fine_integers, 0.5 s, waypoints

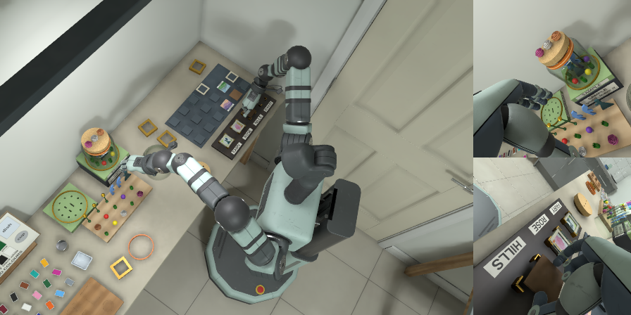R 267 -452 35, 0 1 -100, 31 95 1, 26, tips 13 12 91, 14 65 92, 5 38 54, -8 35 49. L 561 36 267, 0 0 -100, -100 0 0, 81, tips 13 10 103, 18 -89 104, 3 -89 105, -11 -90 102. Base. Camera 278 449 1526, -1 -41 -91, -95 -28 14
26711,-45246,3535,-4962,-31007,-84,2639,1291,1247,9091,1359,6516,9183,515,3776,5417,-830,3488,4893,56116,3620,26675,-22207,22218,43,8060,1259,1028,10332,1776,-8899,10427,337,-8948,10526,-1057,-9013,10209,0,0,0

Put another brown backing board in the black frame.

26732,-45244,3168,-4951,-30924,99,1111,1302,1716,8998,1421,5997,9070,515,3778,5408,-828,3491,4885,56108,3651,26673,-22210,22219,52,8060,1259,1028,10332,1776,-8899,10427,337,-8948,10526,-1057,-9013,10209,2,-3,-1
